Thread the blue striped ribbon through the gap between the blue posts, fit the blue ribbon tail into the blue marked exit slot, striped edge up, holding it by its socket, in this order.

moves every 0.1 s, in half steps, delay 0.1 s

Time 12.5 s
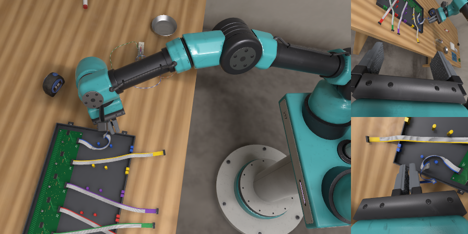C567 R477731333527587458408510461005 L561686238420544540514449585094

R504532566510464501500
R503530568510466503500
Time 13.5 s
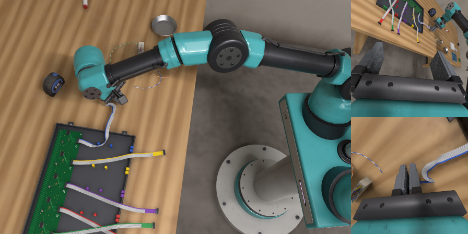C567 R478744363538592488442514420005 L561686238420544540514449585094

hold
R501502504
R503502511
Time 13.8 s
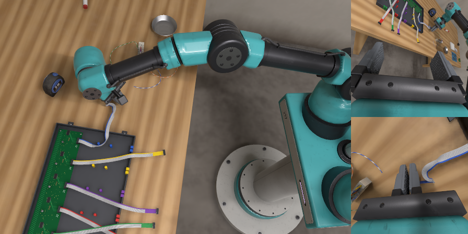C567 R478744363538592488442514420005 L561686238420544540514449585094

R506502516498500501500
R506502514
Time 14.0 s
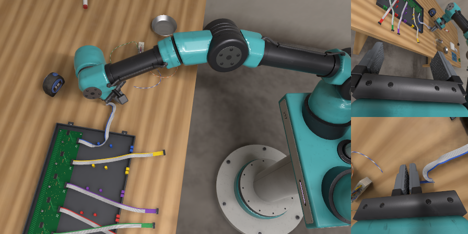C567 R478745364538592488442514420005 L561686238420544540514449585094

R502502509
hold
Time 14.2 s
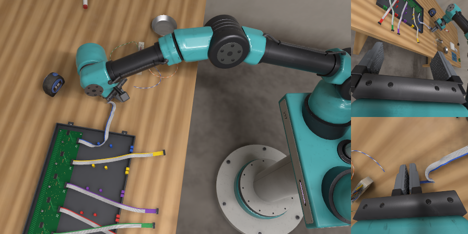C567 R479745365538592487442513420005 L561686238420544540514449585094

hold
hold
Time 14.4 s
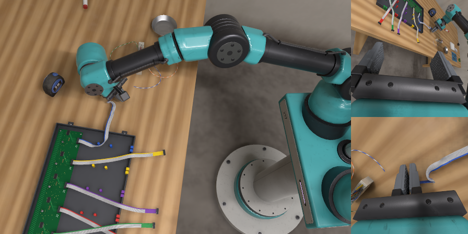C567 R479745366538592487442513420005 L561686238420544540514449585094

R502500509502492501500
R502500515503484503500
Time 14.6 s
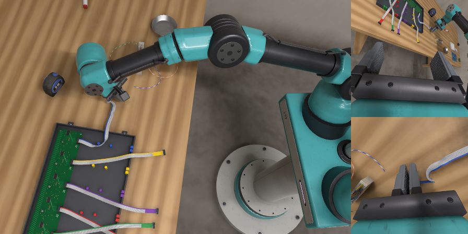C567 R479745366538592487442513420005 L561686238420544540514449585094

R501500517503484503500
R501500517501484502500
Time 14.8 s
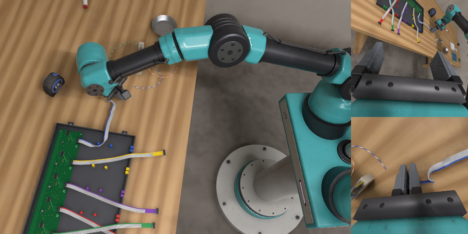C567 R479745367538592491446514417005 L561686238420544540514449585094

R501500517501482502500
R501500517503484503500
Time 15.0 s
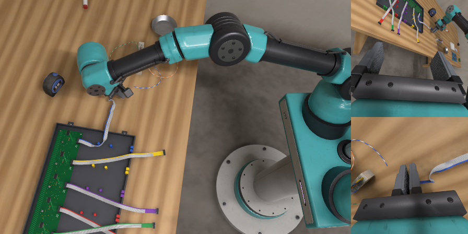C567 R479745369537593494451514414005 L561686238420544540514449585094

hold
R501500504500498500500
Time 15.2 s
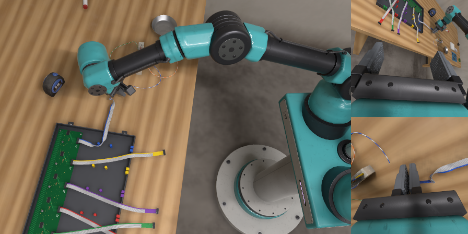C567 R479745371537593497457514411005 L561686238420544540514449585094

hold
hold
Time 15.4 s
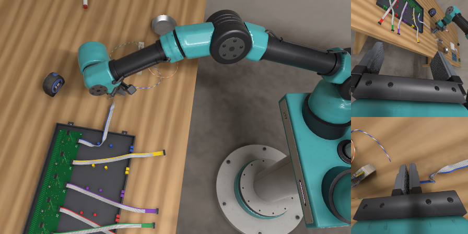C567 R480745371537593497458514410005 L561686238420544540514449585094

R503498488500506500500
R507496475499516498500
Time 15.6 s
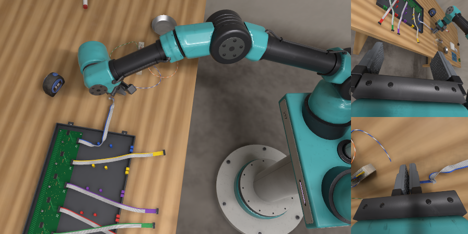C567 R480745372537593497458514410005 L561686238420544540514449585094

R511494462499524496500
R514494454497532495500
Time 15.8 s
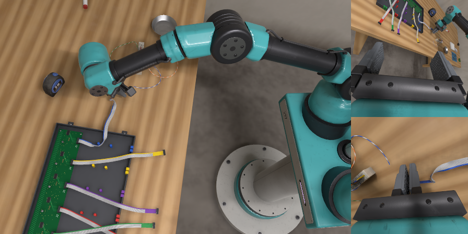C567 R480745369537593495453514413005 L561686238420544540514449585094

R515492450497534495500
R515490448498534493500
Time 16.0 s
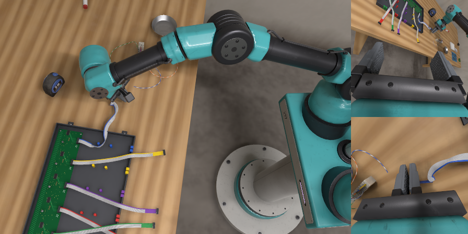C567 R482744364538592490443514419005 L561686238420544540514449585094

R513490448498534493500
R515492450498534493500
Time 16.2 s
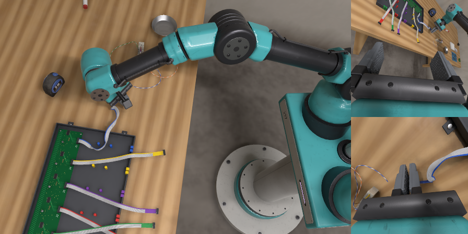C567 R484743358538591484433516427005 L561686238420544540514449585094

R515492450498534493500
R513490450498534493500
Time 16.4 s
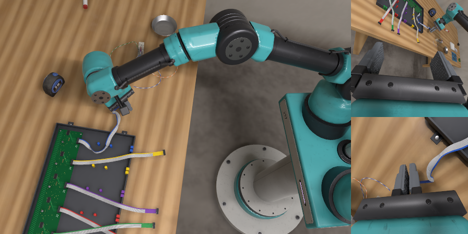C567 R485742352538590479425517436005 L561686238420544540514449585094

R513490450496534493500
R513490450496534493500
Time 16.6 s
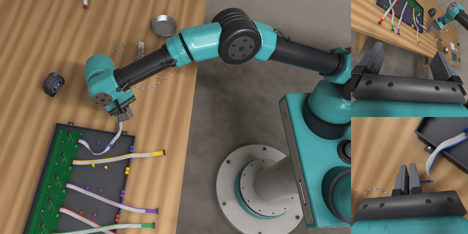C567 R487741347538589473417519447005 L561686238420544540514449585094

R513492450496534493500
R513492450496534493500
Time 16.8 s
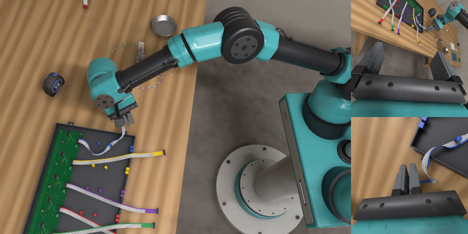C567 R488740341536587467412521458005 L561686238420544540514449585094

R513494448496534493500
R513496448496534493500
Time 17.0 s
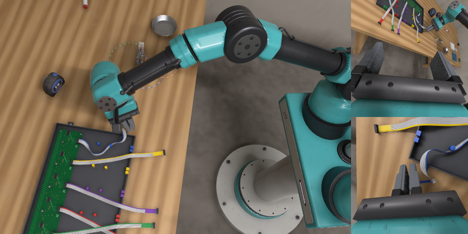C567 R490739335534586461408523470005 L561686238420544540514449585094

R515498448496532493500
R516498446496534491500
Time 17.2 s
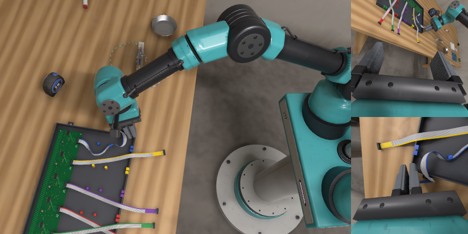C567 R491739330531584456405525481005 L561686238420544540514449585094

R514502446496534491500
R513502450496532493500
